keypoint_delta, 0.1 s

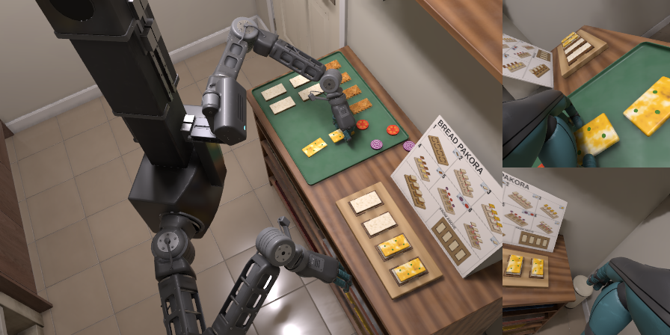R 3 1270 449, 0 100 0, 98 0 -21, 96, tips 15 -12 123, 21 106 124, 4 106 125, -13 107 122. L 113 1588 1111, 0 100 2, -42 -1 91, 25, tips 16 -19 106, 16 -75 107, 6 -44 67, -10 -41 59. Base. Camera 2404, -12 84 53, 99 14 0

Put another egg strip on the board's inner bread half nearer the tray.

R500500500 L507473469507500487495500514t500497499i501503499m500500498r500499499
